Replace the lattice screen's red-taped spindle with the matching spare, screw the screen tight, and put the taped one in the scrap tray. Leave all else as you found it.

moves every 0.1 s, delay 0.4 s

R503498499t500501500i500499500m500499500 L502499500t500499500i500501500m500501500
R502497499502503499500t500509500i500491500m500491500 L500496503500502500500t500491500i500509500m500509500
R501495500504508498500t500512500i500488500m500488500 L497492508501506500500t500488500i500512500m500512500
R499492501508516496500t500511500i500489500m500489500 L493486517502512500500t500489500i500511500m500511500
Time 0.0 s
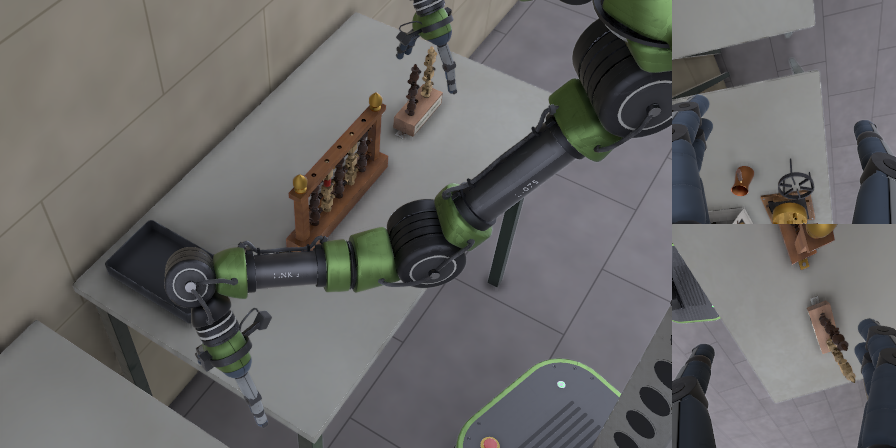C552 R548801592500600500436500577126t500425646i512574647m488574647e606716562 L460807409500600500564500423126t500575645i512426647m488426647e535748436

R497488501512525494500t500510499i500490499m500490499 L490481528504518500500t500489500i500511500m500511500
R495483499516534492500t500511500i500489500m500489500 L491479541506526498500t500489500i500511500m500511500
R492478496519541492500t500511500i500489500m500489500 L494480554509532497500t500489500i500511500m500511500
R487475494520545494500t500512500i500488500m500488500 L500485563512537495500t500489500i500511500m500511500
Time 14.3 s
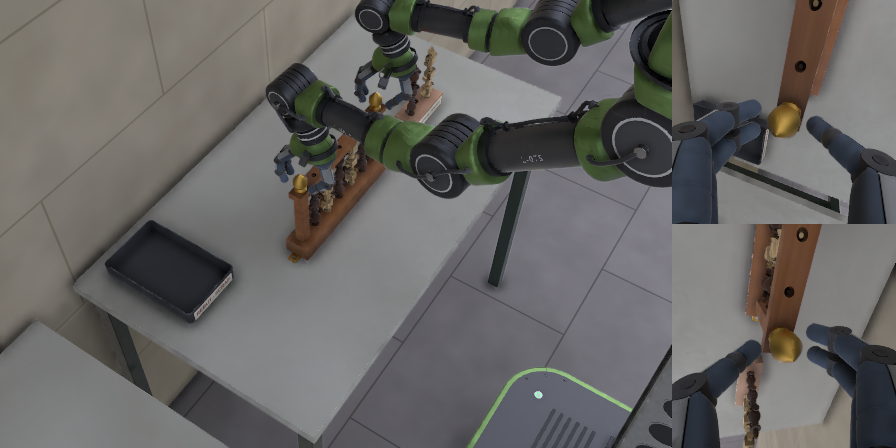C552 R522814583476596513415473544041t500470645i512528647m488529647e597738547 L483814525479596518573528438042t500530645i512471647m488471647e546738470

R499499498500573500500 L499498499499574500500
R499499499500573500500 L499498500499573500500
R499499499500573500500 L499499501500573500500
R499499500499573501500 L499499501500573500500
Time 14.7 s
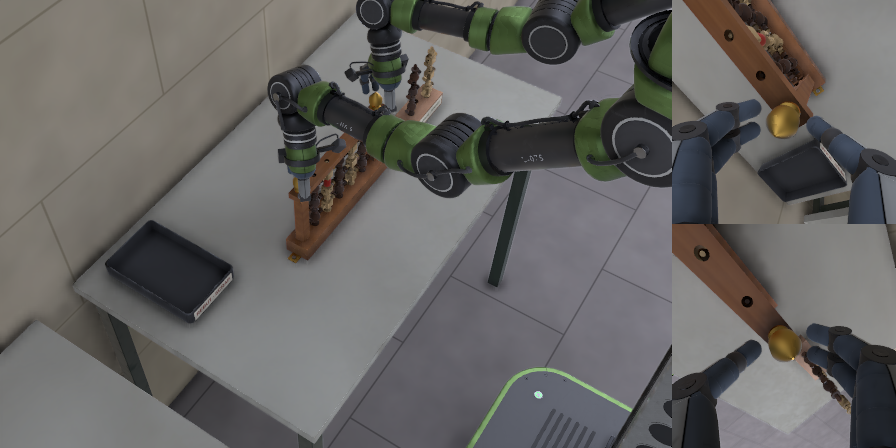C552 R521814584495596527481473594041t500470645i512528647m488529647e598738547 L482814525501596527497527404042t500530645i512471647m488471647e547738470

R500499501500573501500 L500499501500573501500
R500498502500573501500 L500498502500573501500
R500498502500572501500t500504500i500495500m500496500 L501499502500572501500t500496500i500505500m500505500
R500499501500564501500t500512500i500488500m500488500 L501499501500564501500t500488500i500513500m500513500
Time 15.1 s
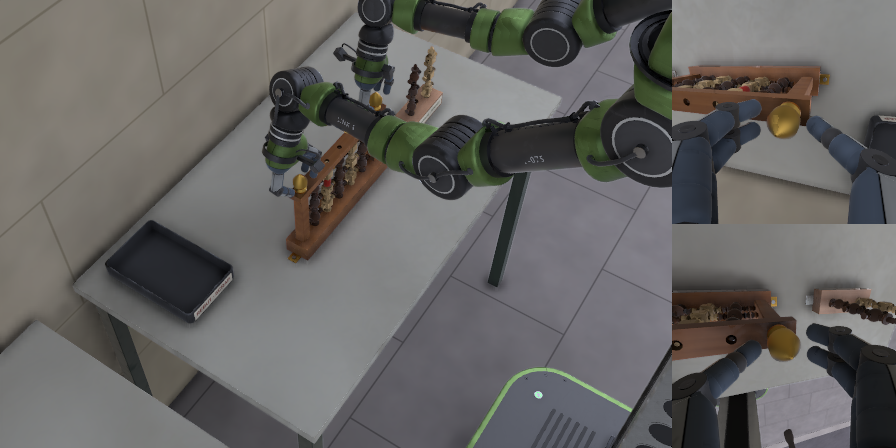C552 R521814584518596521561473574041t500470645i512528647m488529647e599739547 L482814525522596516423528442041t500530645i512471647m488471647e548739470

R500499501500552501500i500488500m500488500 L501499501501552501500t500488500
R500499500500533501500t500508498i500493498m500493498 L501499500501533501500t500491498i500508498m500507498
Rt500516492i500489495m500489495 Lt500482492i500514494m500514494
Rt500520490i500486493m500486493 L502498499500505500500t500484492m500512494
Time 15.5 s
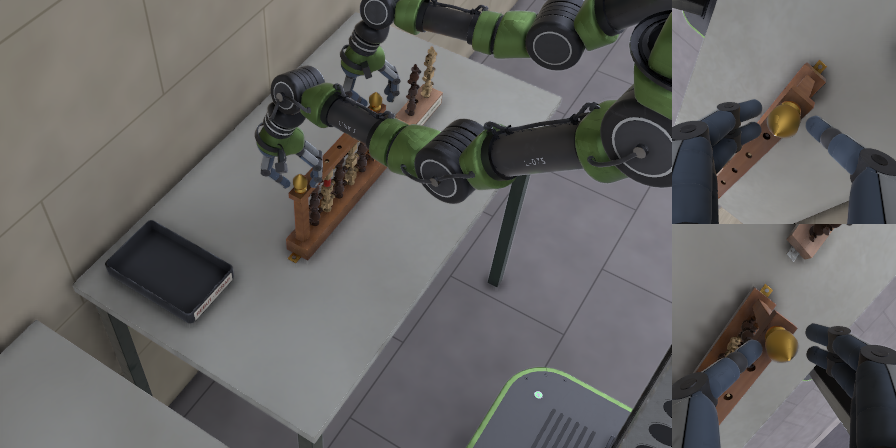C552 R521814584527596500596473501033t500474645i512524647m488525647e600740546 L482814526526596494406527520033t500526646i512475647m488475647e548740469

Rt500522489i500483493m500484493 Lt500482492i500515494m500514495
Rt500526487i500480491m500481492 Lt500477489i500519492m500518493
Rt500526487i500479491m500480492 L501497499t500474487i500522491m500520492
Rt500528486i500476490m500477491 Lt500474486i500522490m500521491
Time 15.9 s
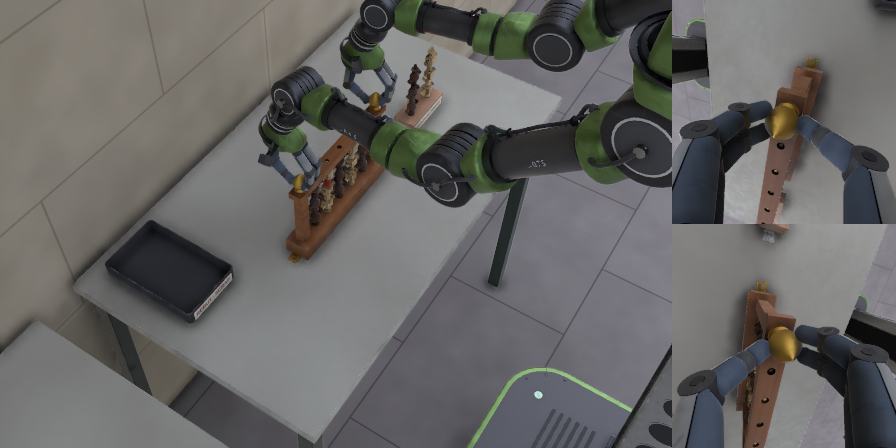C552 R520814584525596492593474474020t500481644i512518645m488518645e600741546 L482815526523596487416526547020t500519644i512481646m488482646e549741468

R503496499 Lt500473486i500524490m500522491
Rm500477490 Lt500478490i500520492m500518493
Rt500529485 Lt500481492i500518493m500516494
hold
Lt500479491m500517493
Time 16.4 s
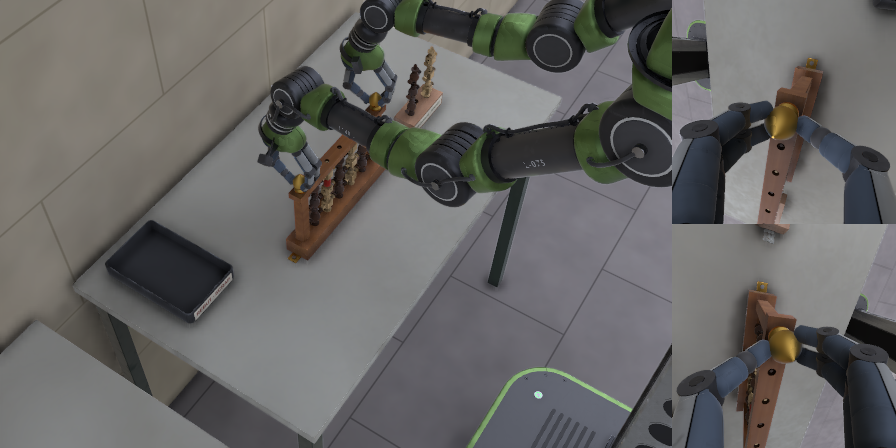C552 R520814584525597492593474474019t500481643i512517645m488517645e600741546 L482815526523596487416527547019t500518644i512482646m488482646e549741468

Lt500476489i500521491m500520492
Lt500474487i500524490m500522491
R503496498500492499500 L502497498500492500500t500473486i500525489m500523490
R503496498500477499500 L501497497500477500500
R503496497500459499500 L501497496500459500500i500524489
R503496496500443500500 L502497495500443500500
R504496495500433500500 L502497495500433500500
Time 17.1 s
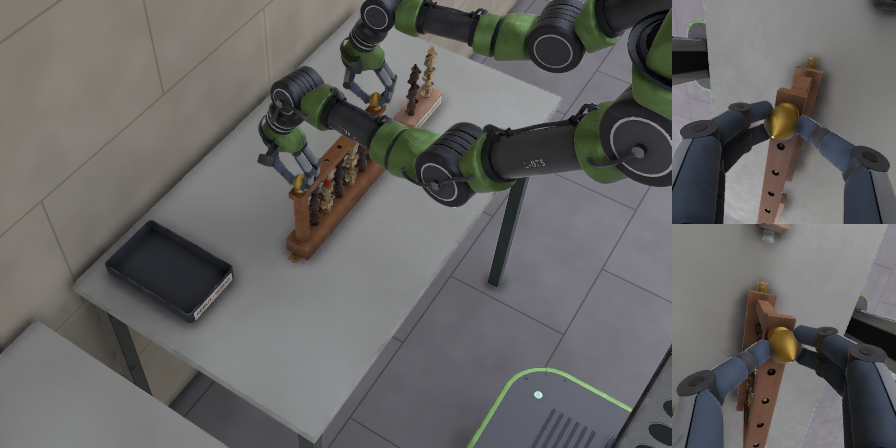C552 R520814584525596493593474476019t500481643i512517645m488517645e600741546 L482815526524596488415527545019t500518644i512482646m488482646e549741468

R505496495500428500500 L503497495500428500500
R505496495500426500500 L504497495500427501500
R506496496499426500500 L504497496499427501500
R506496497499426500500 L505497497499427500500
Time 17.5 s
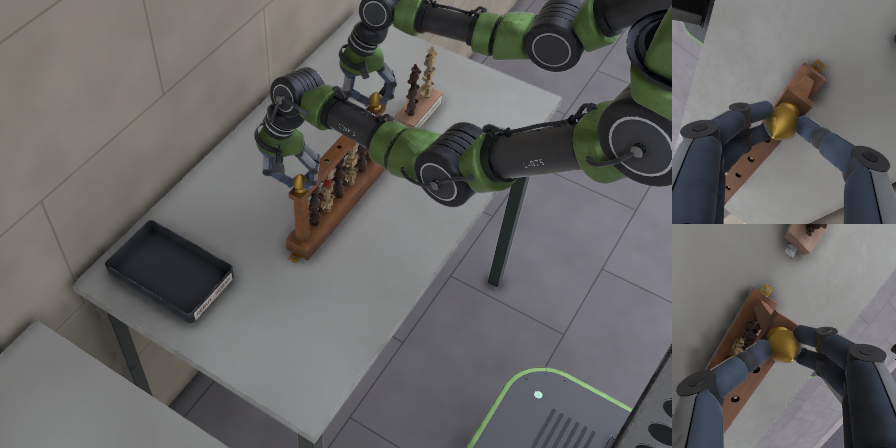C552 R520814584526596509591473532019t500481643i512517646m488517645e600741546 L482815525527596504405527488019t500518644i512482646m488483646e549741468

R507496498499426500500 L505497497500427500500
R507496498500426500500 L506497498500427500500
R507496499500426499500t500528486i500477489m500478490 L506497499500427500500
R507496500500426499500 L506497500500427500500
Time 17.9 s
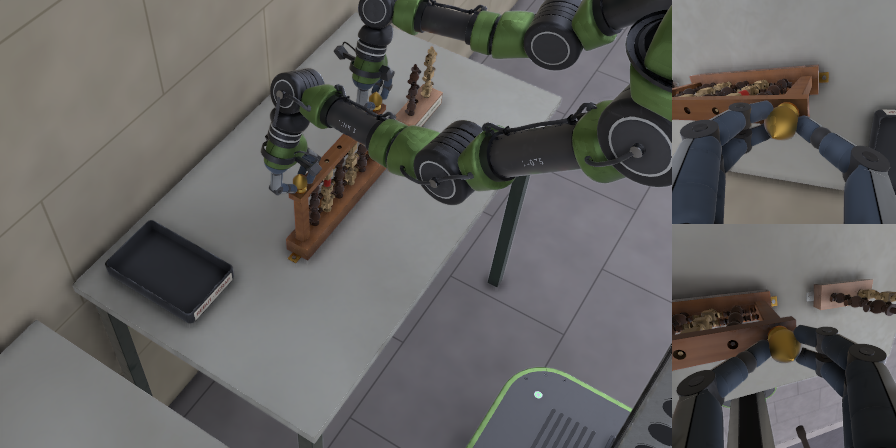C552 R521814584509596526532473591019t500481643i512517646m488517645e599740547 L482815525514596523449527418019t500518644i512482646m488483646e548740469

R506496500500426499500 L505497500500427500500
R506496501500427499500 L505497501501427500500
R505496501500427499500 L504497502501427500500
R505496502501427499500 L504497502501427500500
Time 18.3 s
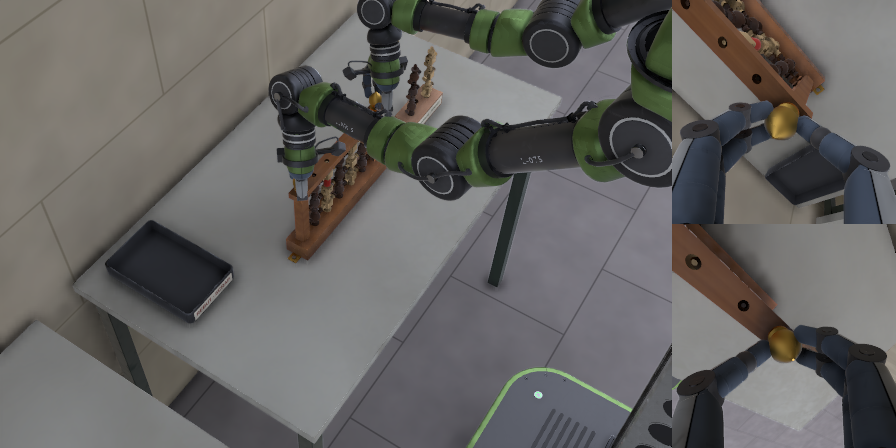C552 R521814584485596523449472582019t500481643i512517646m488517645e598738547 L483815525491596525531527409019t500518644i512482646m488483646e547738470

R504496502501426499500 L503497503501427500500
R503496502501426500500 L502497503501426500500
R502496502501426500500 L501497503501426500500
R502496501501426500500 L500497502501426500500
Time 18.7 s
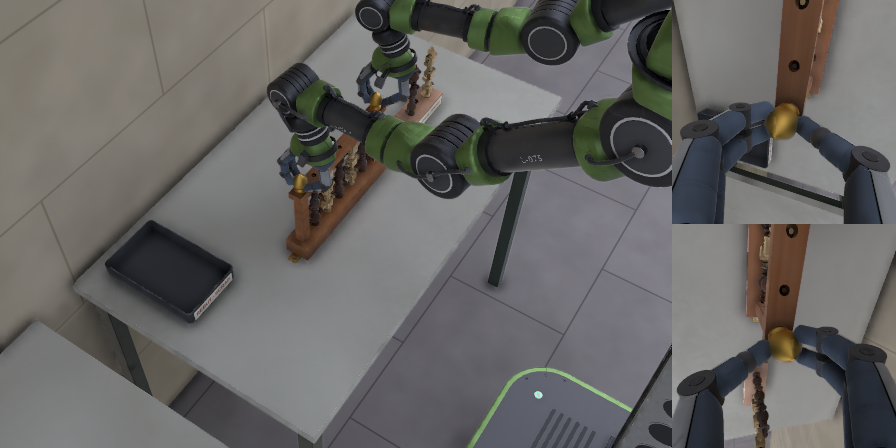C552 R522814584472596500404472501019t500482643i512517646m488517646e597738547 L484815525473596506593527477019t500518644i512482646m488483646e547738470

R501496501501426500500 L500497502501427501500
R501496500501427500500t500527487 L499497501501427501500
R500496500501427500500 L499497500501427501500
R500496499501426501500 L498497500501427501500
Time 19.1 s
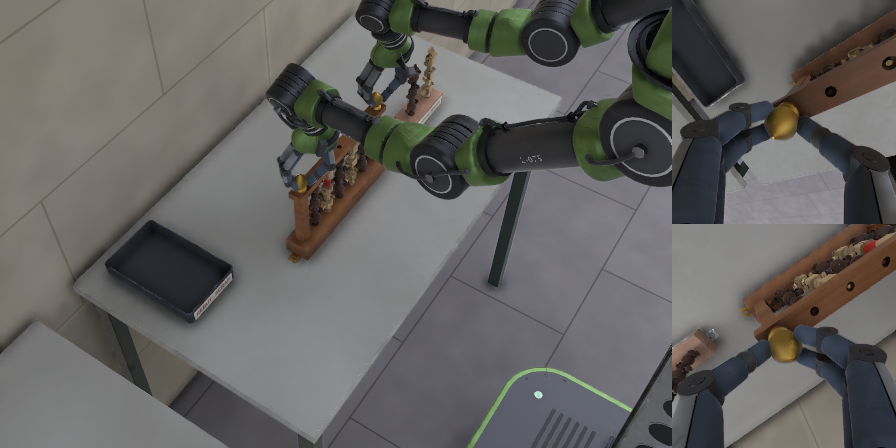C552 R522814585480596481431472433019t500481643i512517646m488517646e598738546 L483815526478596485583527550019t500518644i512482646m488483646e547738470

R500496498500426501500 L498497499500427501500
R500497498500431501500 L498497498500432501500
R501497498501441501500 L499497498500441501500
R501497498501457501500t500515495i500488496m500489496 L500497498500457501500t500486495i500513496m500512496
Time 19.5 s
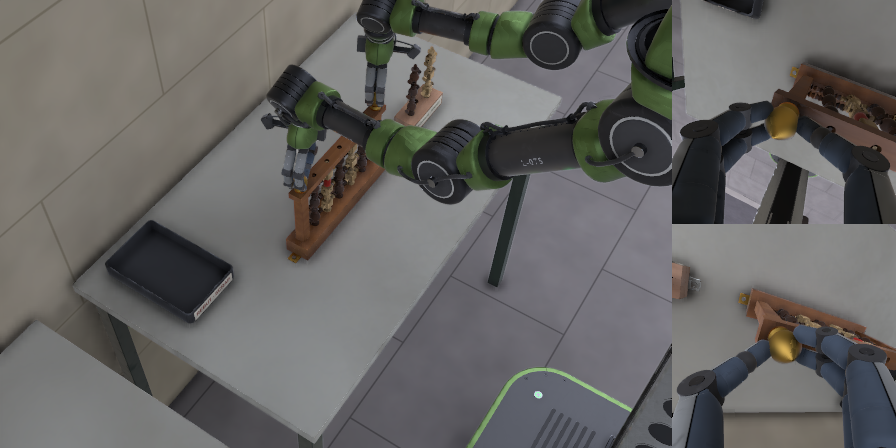C552 R521814585503596473508473404019t500481644i512517646m488517646e599740546 L483815526497596473513527595019t500518644i512482646m488483646e548740468

R502497498500475501500t500499500i500499500m500499500 L501497498500475501500t500501500i500501500m500501500
R503497499499497501500t500499500i500501500m500501500 L502497499500498501500t500501500i500499500m500499500
R503497500499520501500t500498500i500503500m500503500 L503497499500520501500t500502500i500497500m500497500
R504498501499541500500t500498500i500504500m500504500 L504498500499541500500t500502500i500496500m500496500
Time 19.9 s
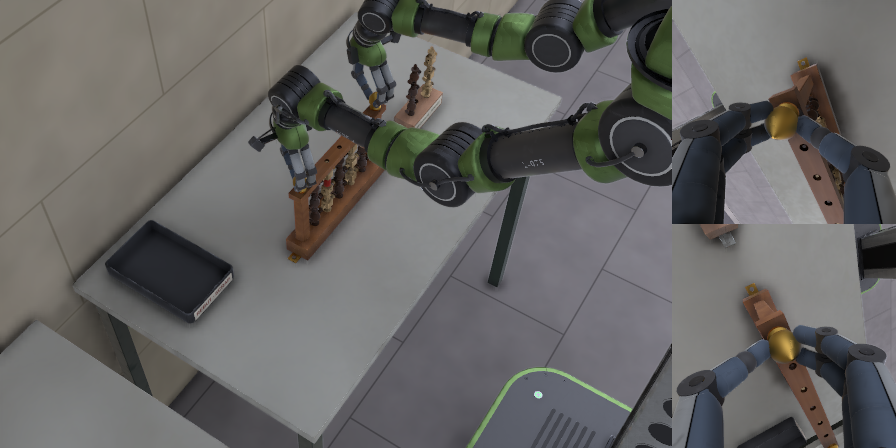C552 R521814585520596483571473434019t500481644i512517646m488517646e600741545 L482815526516596478446527580019t500518644i512482646m488482646e549741468

R504499501499557500500t500494500i500509500m500509500 L505499500499557500500t500507500i500492500m500492500
R505500501500567500500t500492500i500508500 L505500500500567500500t500509501m500492500
R504499500501571500500i500507500m500507500 L505499499500571500500t500507501
R504499499501573500500t500498501 L504499498500573499500t500503501
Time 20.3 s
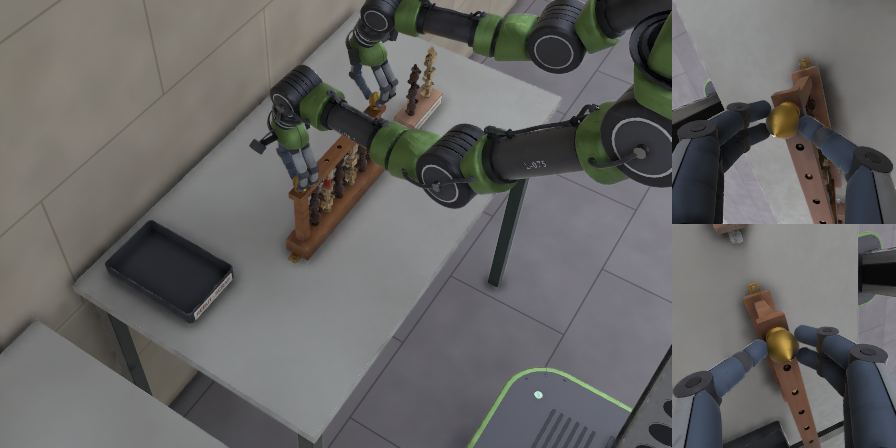C552 R521813585517596479561473425026t500476645i512519646m488519646e600741545 L482814526511596476457527586026t500522644i512479646m488479646e549741468

R504498498501573500500m500502501 L504498498500574499500
R504499498500574500500 L504499497501574499500
R504499498500573499500 L504499497501573499500
R503499497500573499500 L503499497500573499500
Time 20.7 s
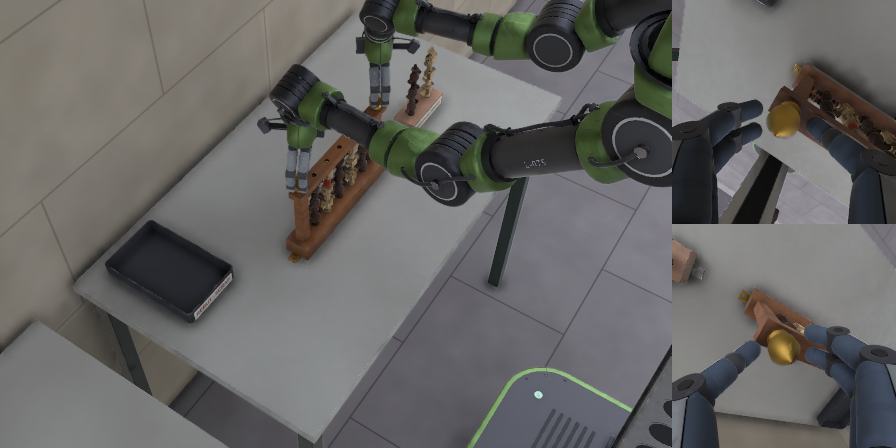C552 R522813585496596473486473405042t500469645i512527646m488528646e599740546 L483814526489596474535528589041t500530645i512472647m488472646e548740468

R503498497500573499500 L502498496500573500500
R502498497500573500500 L501498496500573500500
R502499496500573500500 L501499496499573499500
R502499496499573500500 L500499497499573500500
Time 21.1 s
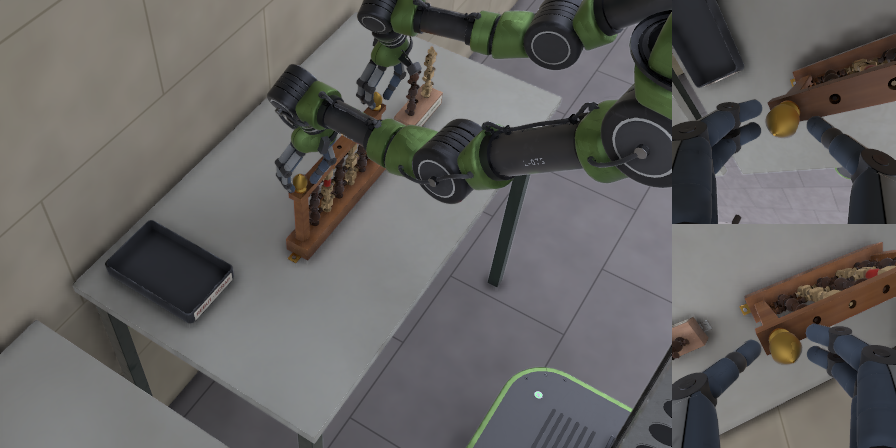C552 R522814584476596486417473452041t500470646i512528646m488529647e598739546 L484814525474596492592527528041t500530645i512472647m488472646e547739469

R501499496499574500500 L500498497499573500500
R500498497499574500500 L500499497499573500500
R500498498499573500500 L499499497499573500500
R499498498499573500500 L499499498499574500500
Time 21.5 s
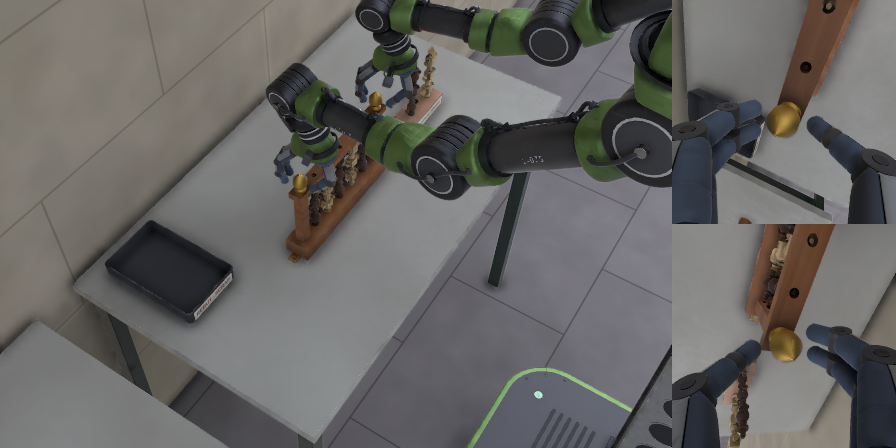C552 R522813583474596510410472534041t500470646i512528646m488529647e598738547 L483814525477596515580528446041t500530645i512472647m488472646e546738470

R499499498499573500500 L499499499499574500500
R499499499500574500500 L499498500499574500500
R499499499500574500500 L499498500499573500500
R499499500500573500500 L499498500500573500500
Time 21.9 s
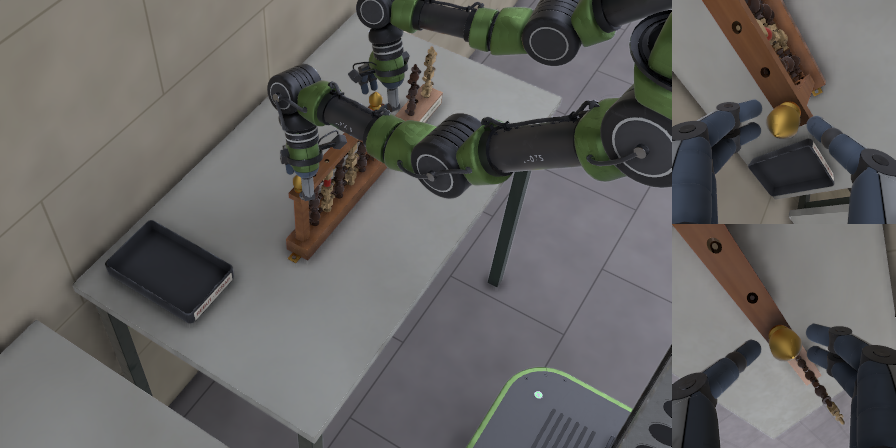C552 R522813583491596526470473592041t500470646i512528646m488529647e598738547 L483814525497596527508527404041t500530645i512472647m488472646e547738470

R499498501499573501500 L500499501500573501500
R500499502500573501500 L500499502500573501500
R500499502500573501500 L501499502500573501500
R500499501500568501500t500509500i500492501m500491500 L501499502500568501500t500492500i500508500m500508500
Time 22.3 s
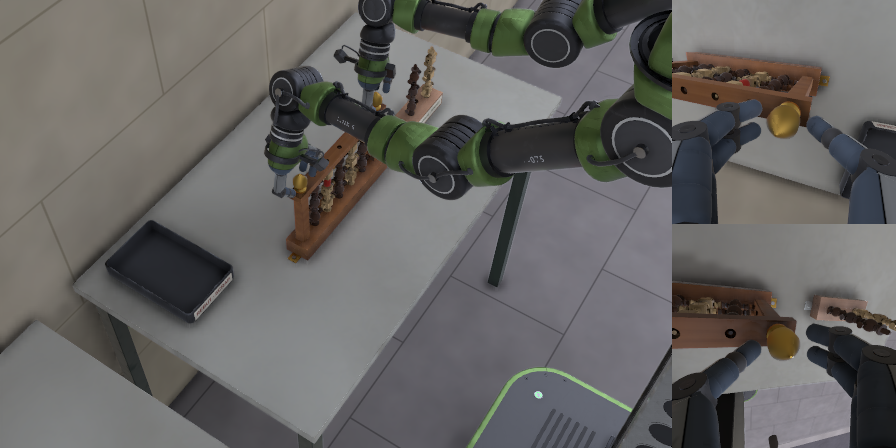C552 R521813584515596523553472580041t500470646i512528646m488529647e599739547 L482814525520596519430527434041t500530645i512472647m488472646e548739470

R500499501500559501500t500512500i500489501m500487500 L501499501500559501500t500488500i500512500m500511500
R501499500500543501500t500511500i500489500 L501499500500543501500t500489500m500511500
R501499499500524501500t500507497i500495498m500494498 L501499499501524500500t500492497i500506498m500506498
R502499499t500517492i500490495m500490495 L501499499t500483492i500513494m500512495
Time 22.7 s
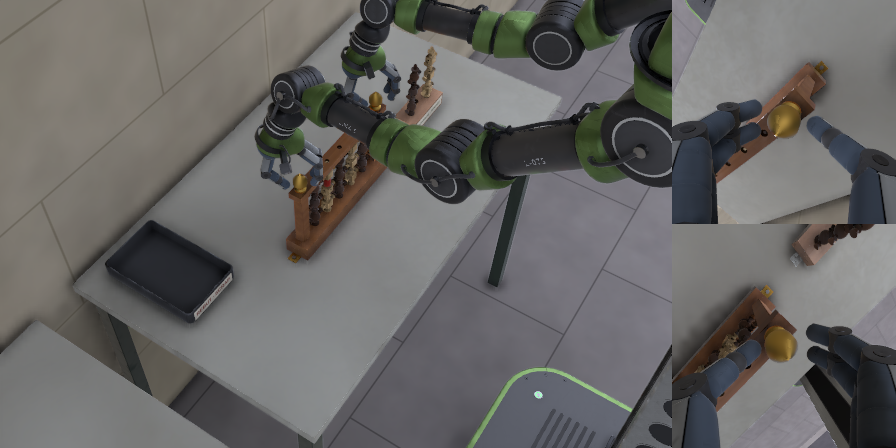C552 R521813584527596503596473511039t500472646i512527646m488527647e600740546 L482814526527596497404527511038t500528646i512473647m488473646e549740469

Rt500514493i500493496m500492495 Lt500479490i500517493m500515494
Rt500518492i500489496m500488495 Lt500483493i500514495m500512496
Rt500526487i500482492m500481492 Lt500481492i500516494m500514495
Rt500527486i500480492m500479491 L502497499500500501500i500517494m500515495
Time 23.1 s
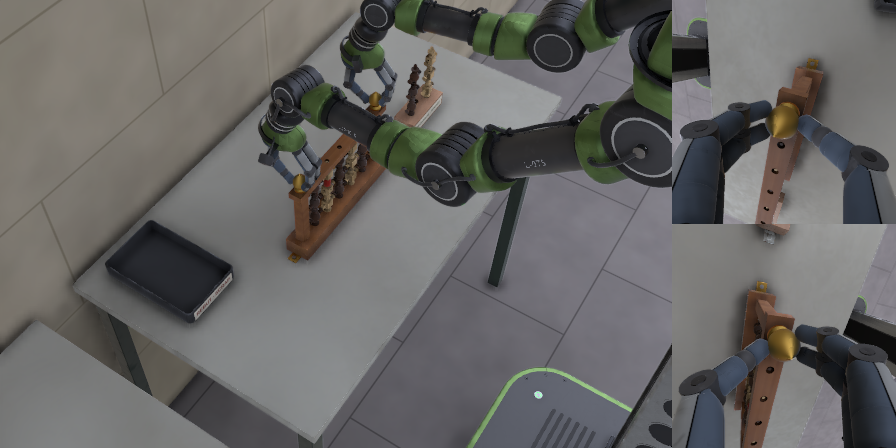C552 R520814584525596492593474474021t500479645i512518646m488518646e600741546 L482814526524596487416527546021t500520645i512481646m488481646e549741468

R503497499500497499500t500530485i500478491m500477490 L502497499500497501500t500479491i500518493m500516494
R503496498500484499500 L502497498500485500500
R503496497500468499500 L501497497500469500500
R503497496500450500500 L501497496500450500500
R504497496500437500500 L502497495500437500500
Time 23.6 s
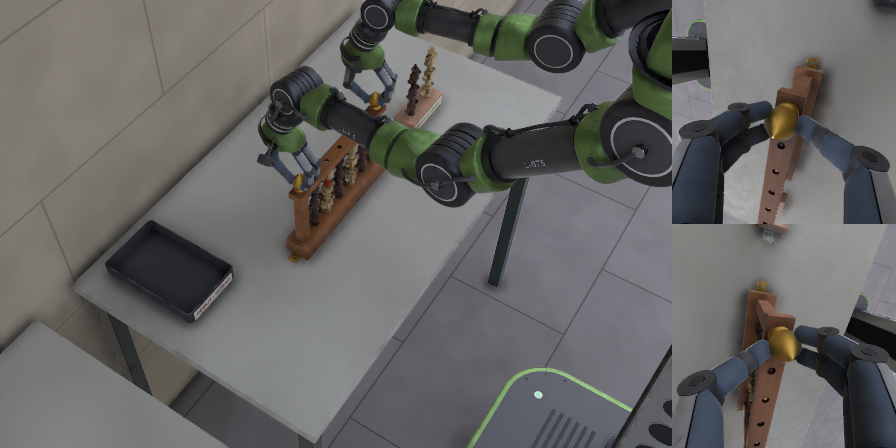C552 R520814584525597492593474474019t500481644i512517645m488517645e600741546 L482815526523596487416526546020t500518644i512481646m488482645e549741468

R504497495500429500500 L503497495500430500500
R505497495500426500500 L503497495500428500500t500478490i500519492m500517493
R506496496499426500500 L504497496499427500500t500475488i500521491m500520492
R506496497499426500500 L505497496499427500500t500472486i500524490m500522491
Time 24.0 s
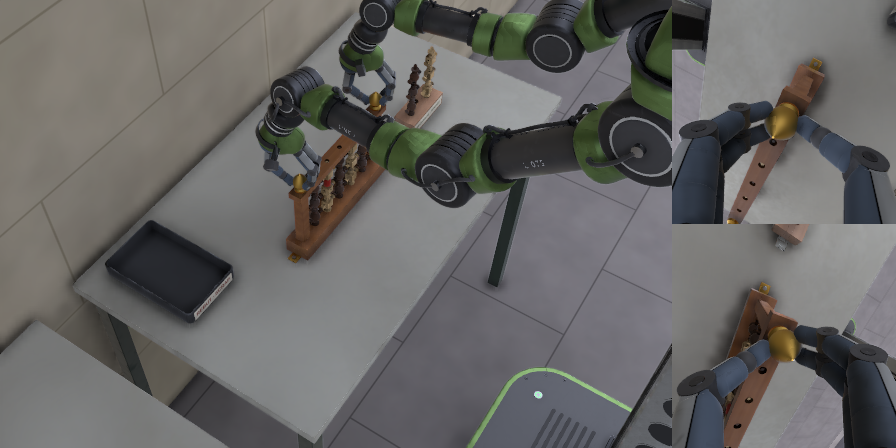C552 R520814584527596504596473513019t500481644i512517645m488517645e600741546 L482814526527596498404527508020t500518644i512482646m488482645e549741468

R506497497499426499500 L505497497499427500500t500471485i500525489m500523490
R507497498500425499500 L505497498500427500500
R507497499499425499500 L505497498500427500500i500524489
R507496499499426499500i500477490m500477490 L505497499500427500500
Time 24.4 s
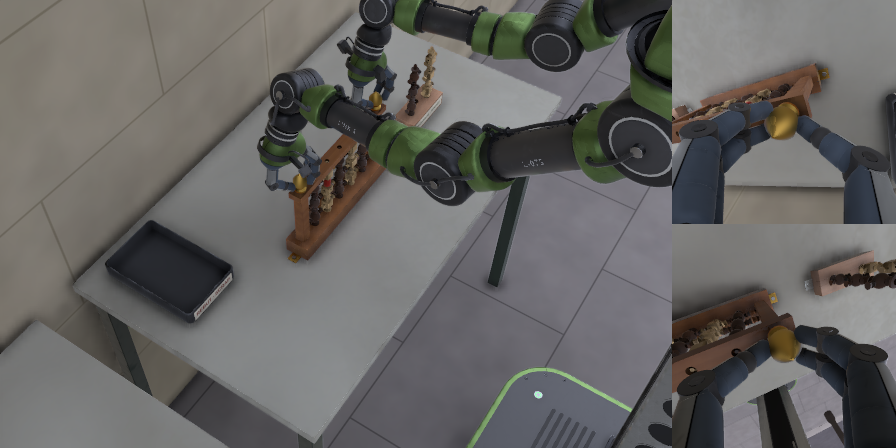C552 R521814584514596523552473581019t500481644i512517645m488517645e600740546 L482814525519596520432527432019t500518644i512482646m488482645e548740469

R506496500499426499500 L505497500500427500500
R506497501500426499500 L505497501500427500500t500475488i500521491m500520492
R505497501500426499500 L505497501500427500500t500472486i500524490m500522491
R505497502500427499500 L504497502501427500500
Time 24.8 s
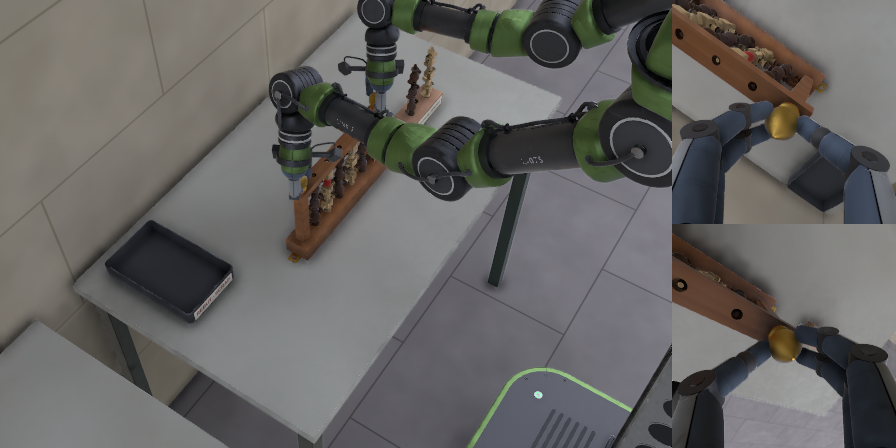C552 R521814584491596526469472591019t500482644i512518646m488517645e598738547 L483814525497596527510527404019t500518644i512482646m488482645e547738470

R504496502500427499500t500528486m500476489 L503497502501426500500
R503496502500427500500 L502497502501426500500
R502497502501427500500 L501497502501426500500
R502497501501426500500t500527487 L501497502501427500500
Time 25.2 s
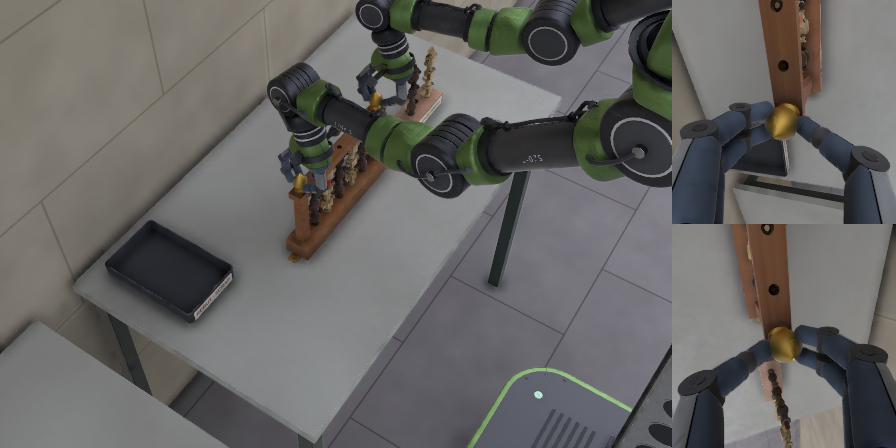C552 R522814584474596509409473532019t500482643i512518646m488517646e597738547 L483814525477596514581527448019t500518644i512482646m488482645e547738470

R501497501501426500500 L500497502501427501500t500473487i500522490m500521491
R501497500501426500500 L499497502501427501500
R500497500501427500500 L499497501501427501500
R500496499500427500500 L498497500501427501500
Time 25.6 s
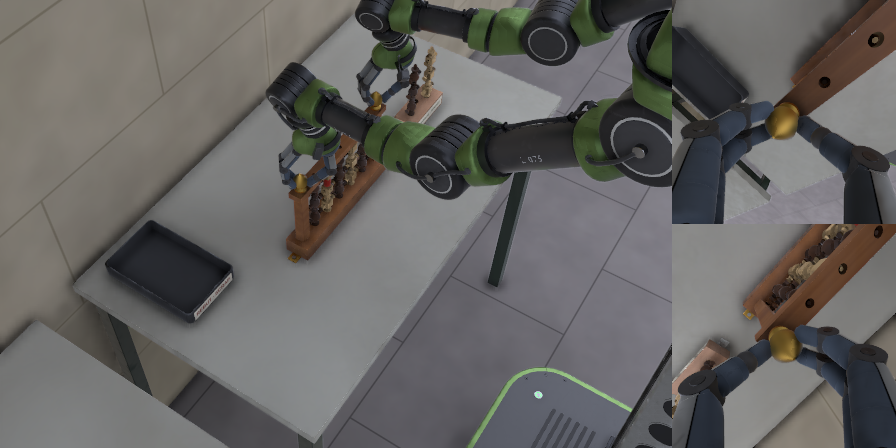C552 R522814585478596483424473441019t500482644i512518646m488517646e598738546 L483814526476596488587527540019t500518644i512482646m488483646e547738469

R500496498500427501500 L498496499500427501500
R500495498500428501500t500527487i500478490m500478490 L498495498500428501500
R501494497500436501500 L499494498500436501500
R501493497500447501500 L499493498501448501500
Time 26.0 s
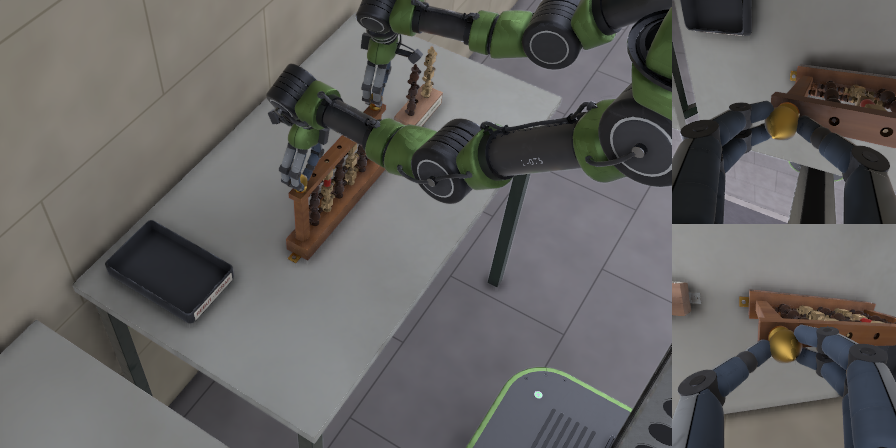C552 R521814585497596473487473405019t500482644i512517646m488517646e599739546 L483814526491596474534527590019t500518644i512482646m488483646e548740468

R502493498500467502500 L500493498500467501500
R502494499499484502500t500527488i500480491m500479491
R503494499499495501500 Lt500474488
hold
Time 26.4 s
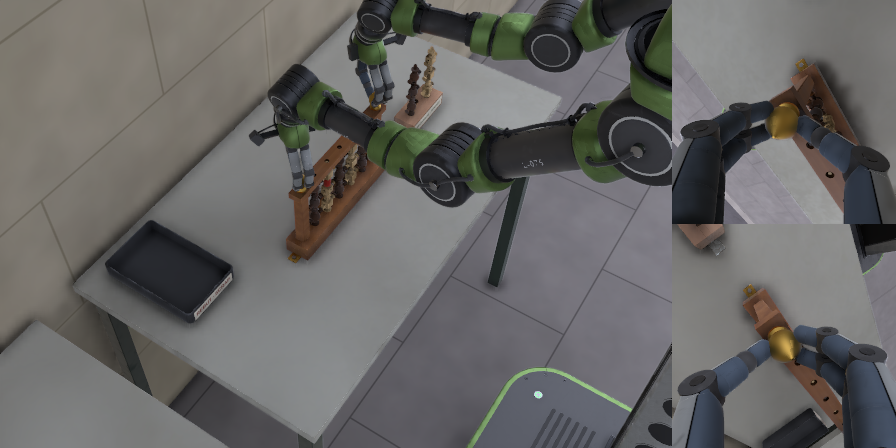C552 R521813585518596480561473426019t500481644i512517646m488517646e600741545 L482814526513596476456527586019t500518644i512482646m488483646e549741468

Rt500526488m500480491
Lt500480491i500516493m500515494
L502496499500499501500t500493498i500506498m500505498
L502498499500501500500t500501500i500499500m500499500
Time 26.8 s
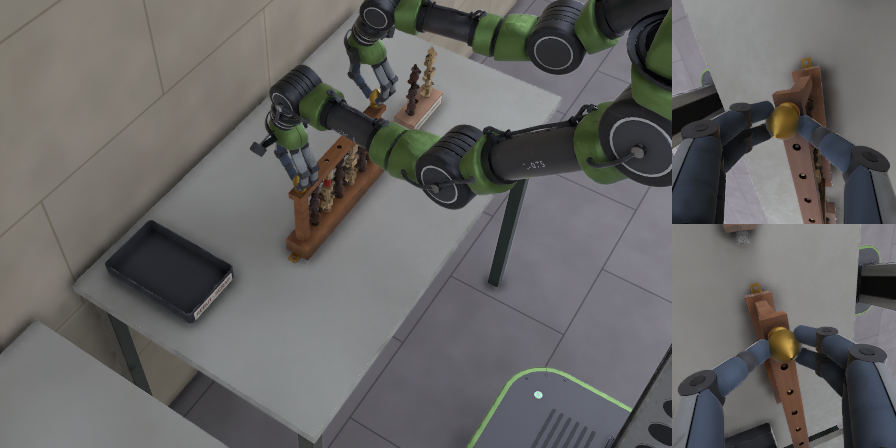C552 R521812585521596484576474441019t500481644i512517646m488517645e601741545 L482814526517596480439527575019t500519644i512483646m488483646e549741468

L502498500500514500500t500502500i500498500m500498500
L503499500499530500500t500503500i500497500m500497500
L505499500499548500500t500504500i500497500m500497500
L506500499500560500500t500508500i500492500m500492500
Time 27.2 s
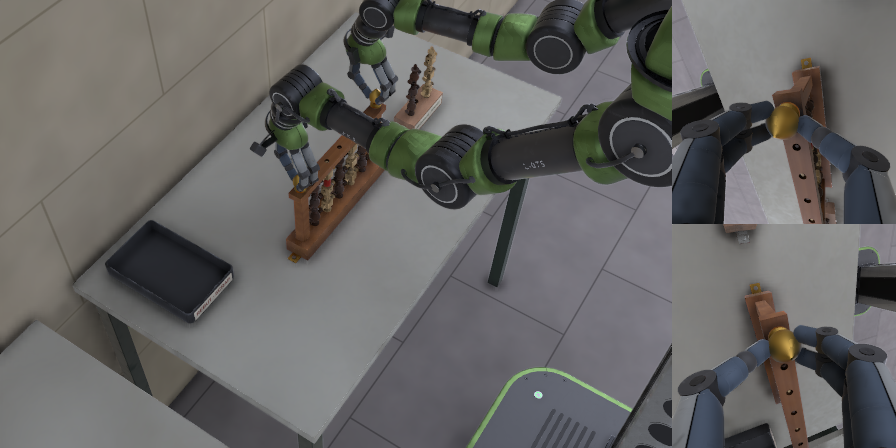C552 R521812585521596484576473441019t500481644i512517646m488517645e601741545 L482814526517596480439526575021t500520645i512482646m488482646e549741468

L506500499500567499500m500492500
R502499498 L505499498500570499500t500504501m500494500
L505498499500570499500
L504499498501570500500
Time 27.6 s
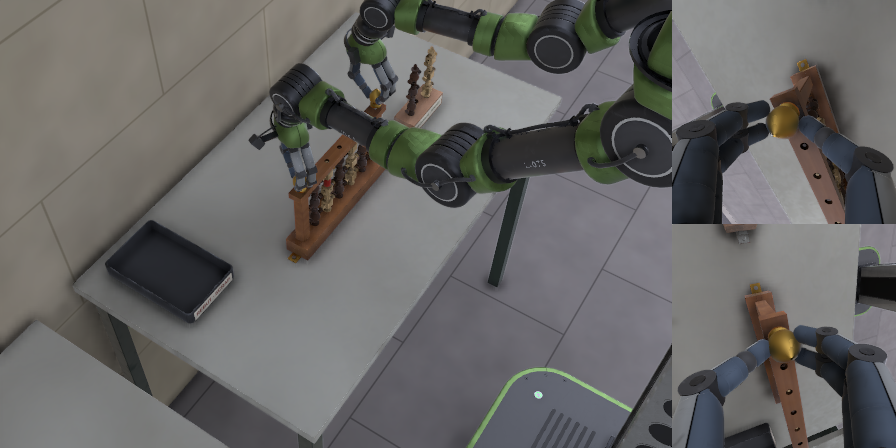C552 R521812585521596484576474441019t500481644i512517646m488517645e600741545 L482814526507596474472527592029t500524645i512478647m488478646e549741468

L504499497501570500500
L504499497500570499500
L503499497500570499500
L502498497499570499500
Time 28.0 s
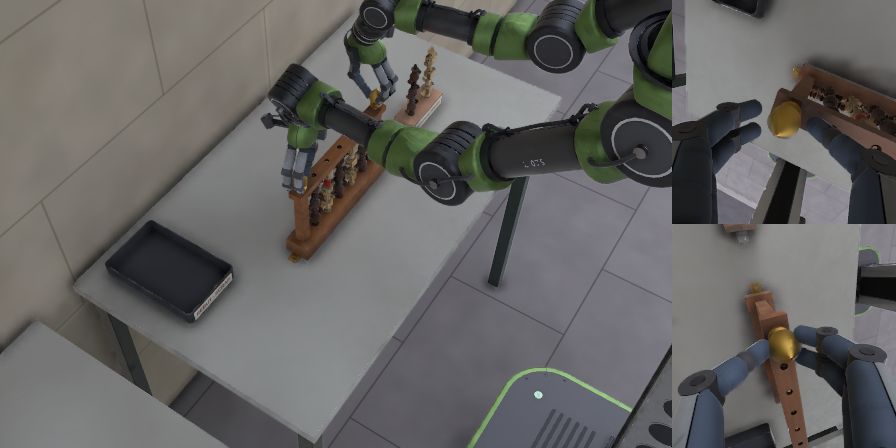C552 R521812585521596484576474441019t500481644i512517646m488517645e600741545 L483814526486596476550528582041t500529646i512472647m488471646e548740469

L502498496500570500500
L502498496500570500500
L501499496500570500500
L500498497499571500500
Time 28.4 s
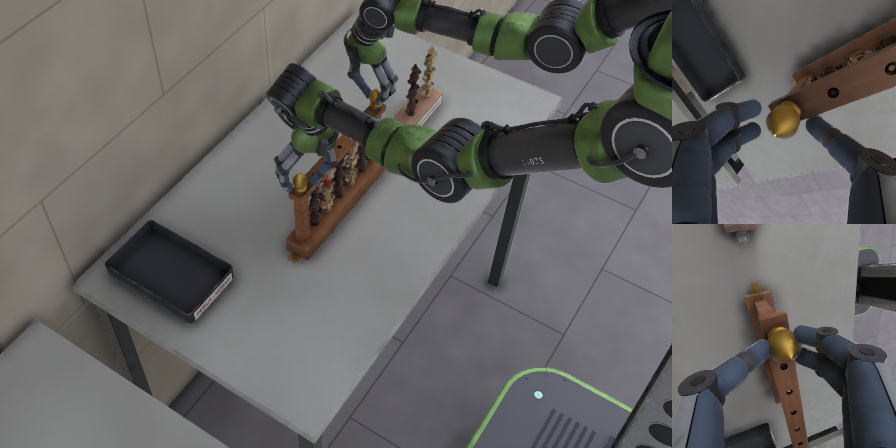C552 R521812585521596484576474441019t500481644i512517646m488517645e600741545 L483814526473596496595527516041t500529646i512471647m488471646e547738469

L500498497499571500500
L500498498499569500500t500495500i500504500m500504500
L500499498499561500500t500488500i500512500m500511500
L500499498499550500500i500512500m500511500
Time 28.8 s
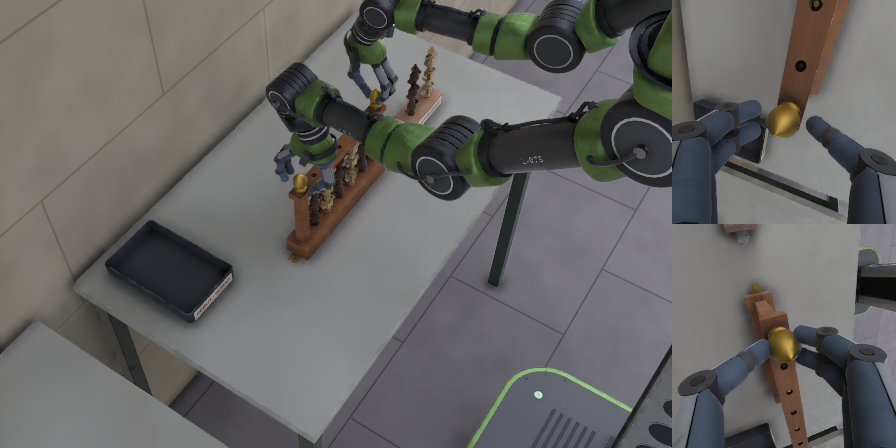C552 R521812585521596484576474441019t500481644i512517646m488516645e600741545 L483814525481596520567528431041t500529646i512471647m488471646e547738470

L501499498499532500500t500494500i500505500m500506500
Lt500500499m500505500
Lt500492497i500507498m500504499
Lt500481492i500516494m500512495
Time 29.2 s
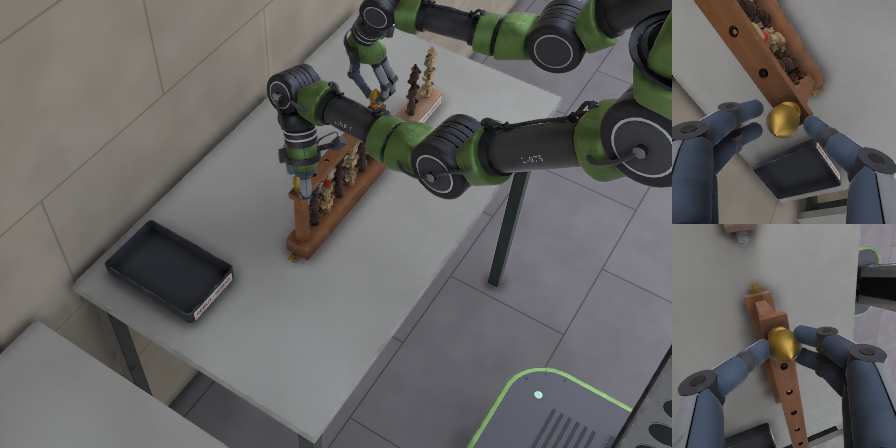C552 R521812585521596484576474441019t500481644i512517646m488516645e600741545 L483814525498596527508527404028t500522646i512478647m488477646e547738470

Lt500479492i500517494m500514495
Lt500481492
hold
L502497499
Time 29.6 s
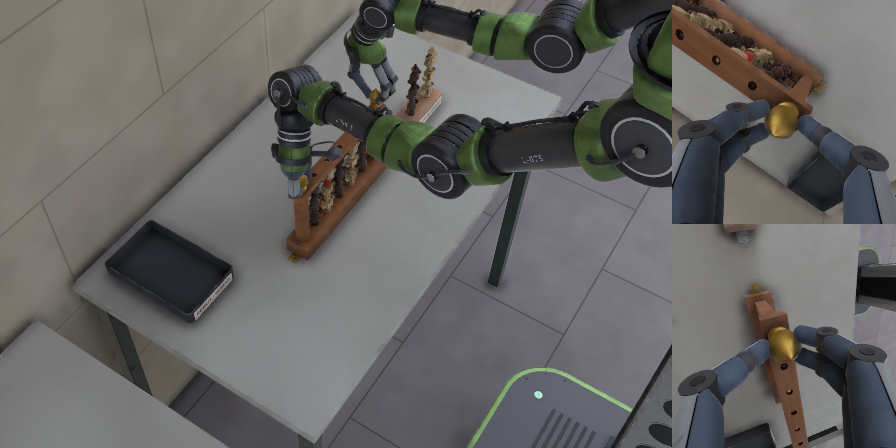C552 R521812585521596484576473441019t500481644i512517646m488517645e600741545 L483814524503596526489526404021t500519645i512480647m488481646e547738470

Lm500514495
hold
Rt500525489
hold
Li500517493m500515494
hold
